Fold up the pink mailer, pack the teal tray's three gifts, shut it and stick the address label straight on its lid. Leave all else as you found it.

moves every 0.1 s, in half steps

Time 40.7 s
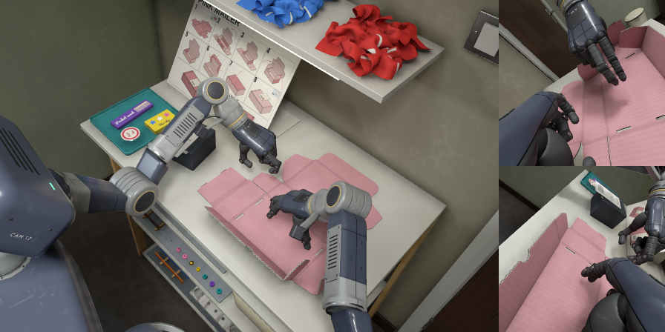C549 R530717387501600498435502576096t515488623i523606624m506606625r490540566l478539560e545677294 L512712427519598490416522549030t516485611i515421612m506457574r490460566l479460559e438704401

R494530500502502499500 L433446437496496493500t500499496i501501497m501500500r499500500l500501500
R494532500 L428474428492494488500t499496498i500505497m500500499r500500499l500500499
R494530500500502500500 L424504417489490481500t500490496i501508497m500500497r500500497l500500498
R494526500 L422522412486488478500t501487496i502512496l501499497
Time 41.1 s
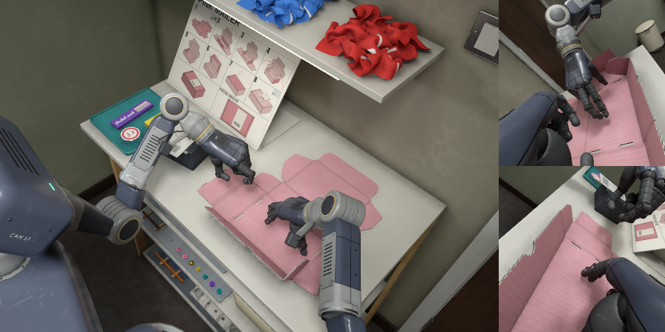C549 R529724387501600498436502577096t515488623i523606624m506606625r490540566l478539560e543681293 L497708411532594486416535542019t516478609i517429609m506456572r490460564l478461558e428718390

R494522500 L420526410485488476500t500504498i500496498m500500502r500500502l500500501
R499520498 L435528421489490478500r500500502
R500516497 L456534443491492484500m500500503r500500502
R502518496 L480542467492496491500r500500501
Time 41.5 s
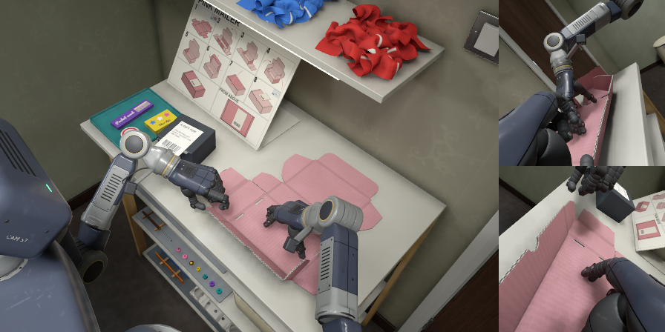C549 R529727387500600500436501577096t515488623i523606624m506607625r490540566l478539560e542683293 L485715396546587482419549532028t516483607i516423607m506457574r490460565l478461559e410729369

R502522496 L502548490l501500501
R502526496 L511544501
R502528496e500500503 L511534504
Rm499498502 L507520502
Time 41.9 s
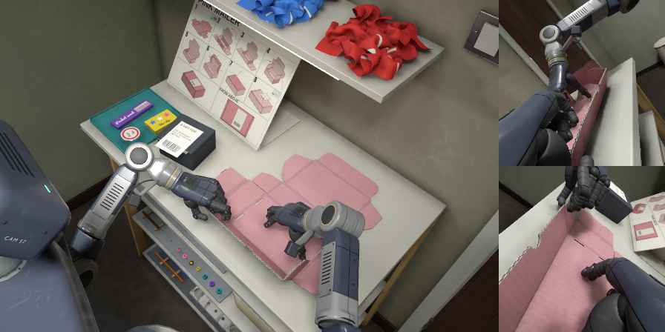C549 R529728386499600502437498577096t515487623i523606624m507608624r490540566l478539560e542685292 L487723395546586481420550532029t516484607i516423607m506457574r490460566l479461560e405730364

Rm499498503
R500526497492500497500 L500502500
Rm499497503
Rm498497503
hold
Rt500501500m498497503 L500500503
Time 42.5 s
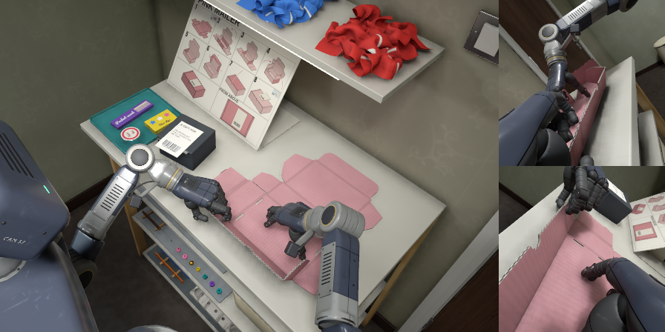C549 R529728386499600503437497577096t515487623i523606624m507607624r490540566l478539560e542685292 L487724395546586481420550532029t516484607i516423607m506457574r490460566l479461560e405730363

L502500506
hold
hold
Rt500502501m497496503
